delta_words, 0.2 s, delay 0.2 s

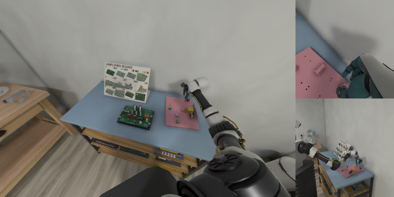R 320 545 620, 0 100 0, -1 0 100, 16, tips 15 25 125, 15 69 126, 6 44 74, -10 40 66, -22 39 60. Base. Head -26 41. Camera 636, 1 68 73, 100 -1 0

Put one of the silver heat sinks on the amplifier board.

R right 43 down 13 away 12 cw 9 open 1t500500500i500500500m500500500l500500500 B500500500 E501500
